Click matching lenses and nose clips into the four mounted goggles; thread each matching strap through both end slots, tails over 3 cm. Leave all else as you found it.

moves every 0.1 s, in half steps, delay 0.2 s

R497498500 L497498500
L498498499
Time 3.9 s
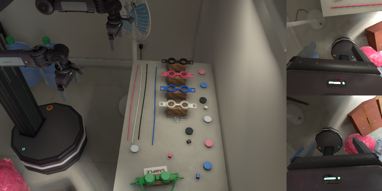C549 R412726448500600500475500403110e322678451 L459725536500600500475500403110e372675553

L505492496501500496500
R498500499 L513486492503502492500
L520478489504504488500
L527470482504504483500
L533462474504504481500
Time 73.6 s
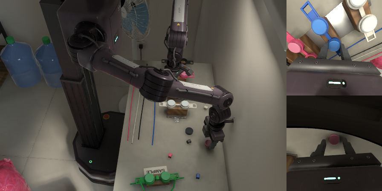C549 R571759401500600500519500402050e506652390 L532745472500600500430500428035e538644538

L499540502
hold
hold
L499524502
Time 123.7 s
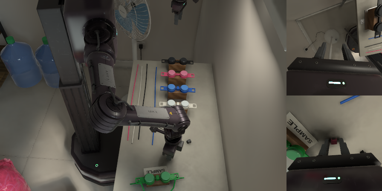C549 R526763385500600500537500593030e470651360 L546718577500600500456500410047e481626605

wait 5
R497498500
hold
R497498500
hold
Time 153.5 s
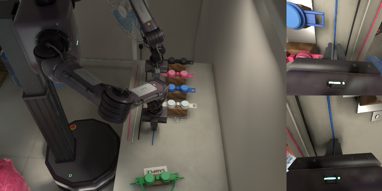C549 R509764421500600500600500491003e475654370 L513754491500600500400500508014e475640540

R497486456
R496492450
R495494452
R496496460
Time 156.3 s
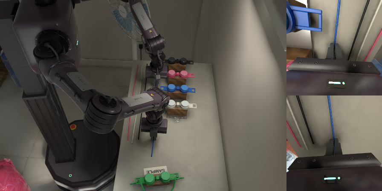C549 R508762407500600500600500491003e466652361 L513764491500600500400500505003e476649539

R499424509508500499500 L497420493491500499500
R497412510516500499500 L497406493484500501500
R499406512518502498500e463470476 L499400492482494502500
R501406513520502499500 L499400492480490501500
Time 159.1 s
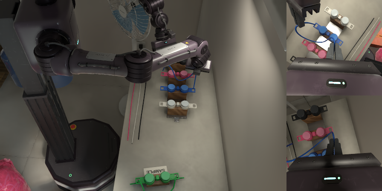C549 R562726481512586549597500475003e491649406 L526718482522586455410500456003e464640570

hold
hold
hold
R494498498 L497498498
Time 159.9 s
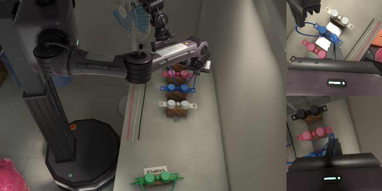C549 R562726481512586549597500475003e491649406 L526718482522586455410500456003e464640570

R497502500e504496512
R496504502 Le503498495
R495504504
R494506501
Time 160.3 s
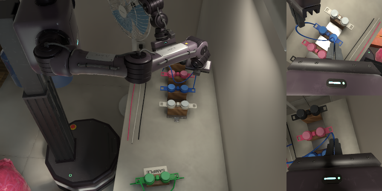C549 R562727481512587549597500475003e491648406 L526718482522586455410500456003e464639570

R494516498
R496522495 L498500499
R496532492
R495538487
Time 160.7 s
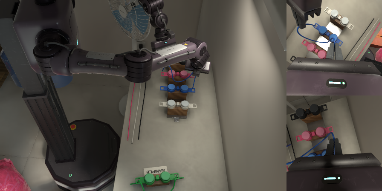C549 R562731481512586549597500475003e491650406 L526718482522586455410500456003e464639569

R493542483
R492546480
R494538481
R493526485
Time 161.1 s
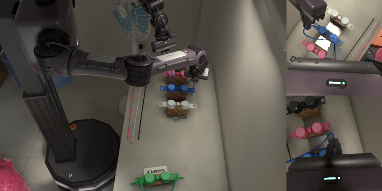C549 R561740478512586549597501475003e490655405 L526718482522586455410500456003e464639569

R494512491498500499500
hold
hold
hold
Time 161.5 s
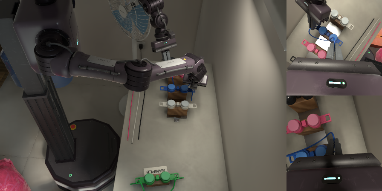C549 R561744475513587548597500475003e490657404 L526718482522586455410500456003e464639569

hold
hold
R497498500500500500511
L497498500
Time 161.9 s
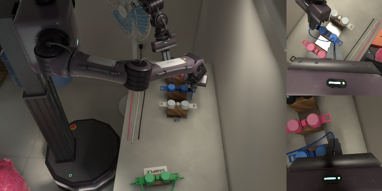C549 R561744476512587548597500475003e490656404 L526718482522586455410500456003e464639569

hold
hold
hold
hold
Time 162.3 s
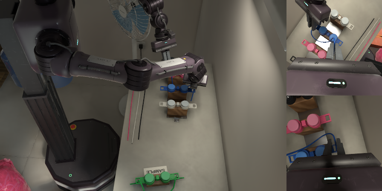C549 R561744476512587548597500475014e490656405 L526718482522586455410500456003e464639569

R495488494
R493466483
R478454469
R448464456494498501500
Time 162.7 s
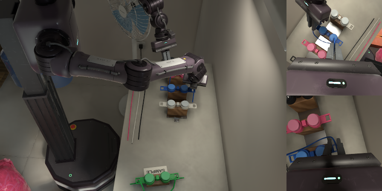C549 R560741474512587548597500475014e490655402 L526718482522586455410500456003e464639569

R422482445488496504500
R412492440483494503500
R411498439483494503500e476478444 Le502502494
R411500439483494503500e472480446
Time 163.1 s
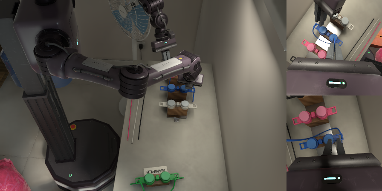C549 R548736464511590543597500477014e485650386 L526718482522586455410500456003e464639569

R411502439483494503500e470488449 L496498488
R411502439485494504500e469484454 L495498462
R410504436484494506500e468488455 L492506438
R413500439483494503500e467492460 L492516421
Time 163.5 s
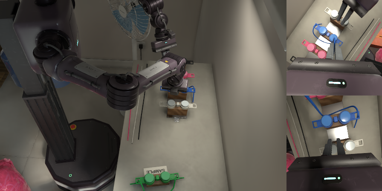C549 R526736449507595530598499482014e477645372 L526718478522586455410500457003e465639567

R412502438483494503500e464496460 L492528425
R413504439483494503500e465498466 L497536456
R414518442482494505500e471500472 L496538485
R421536449479494505500 L497518500
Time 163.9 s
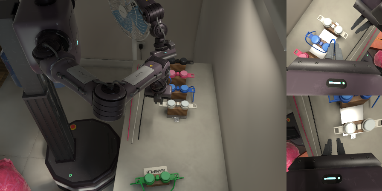C549 R507737435504598519599498486014e468644362 L525724463522587455410500456003e471642556

R434558458480494503500
R451578468483496503500 L498500503
R473580479486496502500
R488568489490496503500
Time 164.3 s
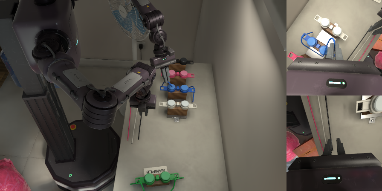C549 R493750425501600505600499490014e466648361 L525727463522586455410500456003e471644555

R494544498494498501500
R496518502
hold
hold
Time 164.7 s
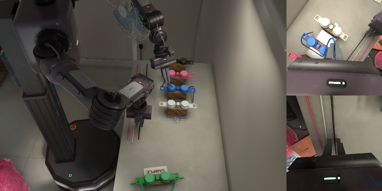C549 R491760423500600500600500492014e470652364 L525727463522587455410500456003e471644555

hold
hold
hold
R500498503
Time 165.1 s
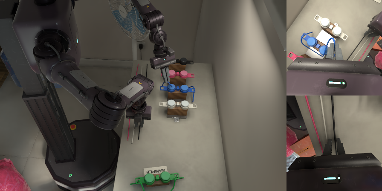C549 R491760423500600500600500492014e470652364 L525727463522587455410500456003e471644555

hold
hold
R499498502
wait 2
L499500502
L500504500
L498506499
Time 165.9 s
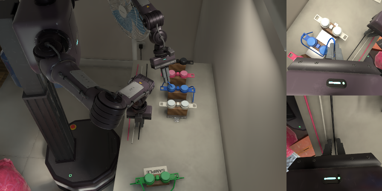C549 R492760424500600500600500492014e470652364 L525727463522587455410500456003e471644555

L498506499
L497514500
L495522504
L493530510
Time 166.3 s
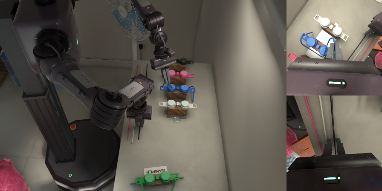C549 R492760424500600500600500492014e470652364 L525728463522586455410500456003e472645555

L492536514
L490542517
L489546522
L489540519
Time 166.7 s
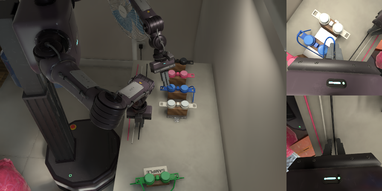C549 R492760424500600500600500492014e470652364 L524736464522587455410500457003e471650556

L490528515
L493514510
hold
hold
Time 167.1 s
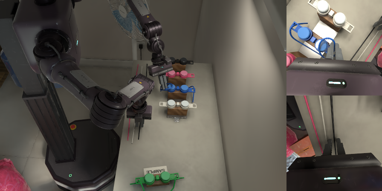C549 R492760424500600500600500492014e470652364 L522744468522586455410500456003e470654558

hold
hold
L497498500500500500511
hold
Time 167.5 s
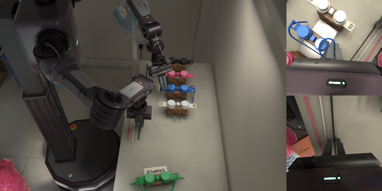C549 R492760424500600500600500492014e470652364 L522744468522587455410500456003e470654558

hold
hold
L498498503
hold
L497488505
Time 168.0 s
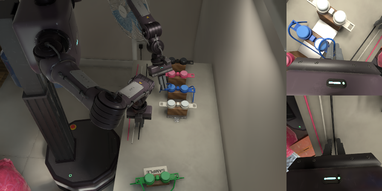C549 R492760424500600500600500492014e470652364 L522744468522587455410500456014e470654558

L492466514e495476514
Re507494507 L485450528500502500500
L477446547502504501500
L471456562508508503500
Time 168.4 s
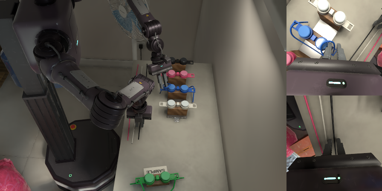C549 R492761424500600500600500492014e470652364 L521738471522587455410500457014e469649562

L464478575517516504500
L460492584524522505500
L457498592525522506500e479460522
L455506598525522506500
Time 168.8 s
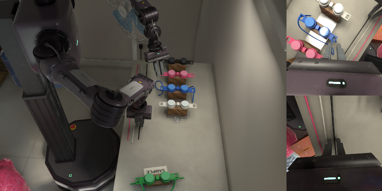C549 R492760424500600500600500492014e470651365 L514732487515592463406502467014e463641571

L455516598525524506500
L457530592525524506500
L465550578525522506500
L473570562525522506500e518508481
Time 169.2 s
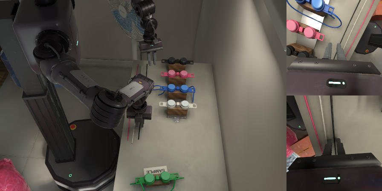C549 R492760424500600500600500492014e470651365 L505736508506598479401503485014e458636576

L481586541524520505500e533524464
L489588522519516504500e536534459
L495572511513512502500e531534460
L497548505509508501500
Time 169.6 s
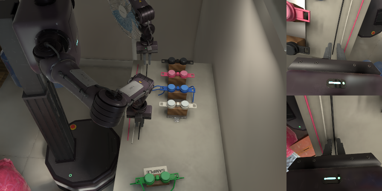C549 R492760424500600500600500492014e470651365 L501754518500600496400500500014e464641570

L496522502
hold
hold
hold
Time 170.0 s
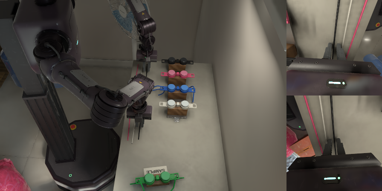C549 R492760424500600500600500492014e470651365 L500760519500600500400500504014e466644566

hold
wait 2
R496498499
hold
hold
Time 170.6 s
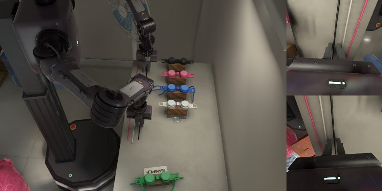C549 R492760424500600500600500492014e470651365 L500760519500600500400500504014e466644566

hold
R501504513 L498504489
R503510524500502500500 L499508477500502500500
R503512524 L497512476
R502512521 L498514482
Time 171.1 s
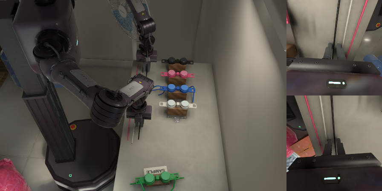C549 R492761425500600500600500492014e472652367 L500761517500600500400500504014e467645564

R499512512 L498512489
R498508503 L497508498
L497504500
R497500500
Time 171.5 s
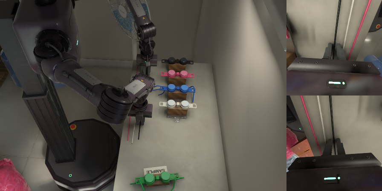C549 R493764429500600500600500491014e474654369 L500764513499600500400499505014e469647562

hold
R499500502500502500486 L499500502500500500486
hold
hold
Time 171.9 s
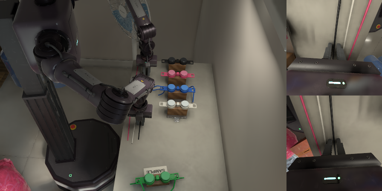C549 R492764429500600500600500491014e474654369 L500764513500600500400500505014e469648562

hold
hold
R497500500
hold
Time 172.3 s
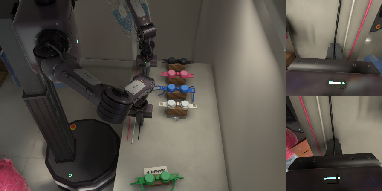C549 R492764429500600500600500490003e474654369 L500764513500600500400500505003e469648562

hold
R498474503 L496474499
R498444503 L497444498498500499500
R498418506508500499500 L497416493491500499500e483452524
R497402510516500499500 L496402492484500501500e472446536
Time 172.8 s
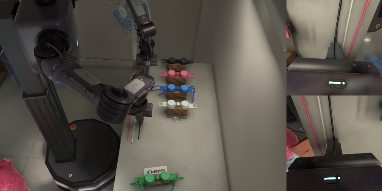C549 R493758429500600500600500490003e473651368 L500758513500600499400500505003e468644564

R499394512518502498500 L497394490480494501500e462456547
R501394513518504498500 L500394493480486501500e460462543
R502398521518506498500 L509398494480484501500e462466537
R507404532518506498500 L521404495480484501500
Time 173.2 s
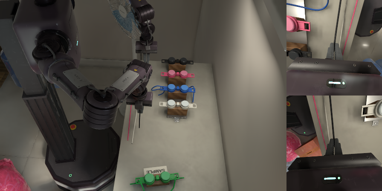C549 R493733432502599515599500488003e463644358 L501733511501599484400501498003e459633574

R515418555518506498500 L539418501481484499500
R523436575518506498500 L555438502481484499500
R528460588520506497500e537486531 L568462501480484498500
R530482597520506497500e543490536 L575482502481482496500
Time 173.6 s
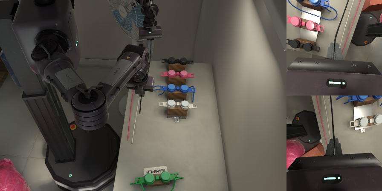C549 R496718443505596527599500484003e462640358 L509718510504596472401500487003e453629579

R530492600520506497500e547500541 L575492502482482495500
R530496597521506495500e545510547 L575496502482484495500
R530496597521506495500e542510544 L575496502482484495500
R530498597518506495500e545512554 L575496502483484493500
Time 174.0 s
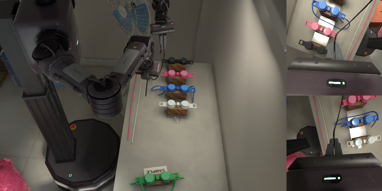C549 R503715464508591541598500480003e472640367 L526715511511591459403500474003e456633578

R530498597512506496500e549510566 L575496504489484495500
R531498595505506496500e550502582 L574498506497482498500
R530500592501506498500e547500590 L574500506500482500500
R529498591500506500500e541500595 L574498506501484498500
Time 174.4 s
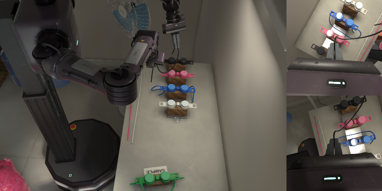C549 R511715488512587548597500475003e482641381 L545715512519587454408499461003e461637573

R529500591500506500500e533504595 L573500505501484498500
R527504590501506498500e525504596 L571506506501482498500
R524510583501506498500 L567520506500482497500
R522514572501506498500 L558538504498484499500
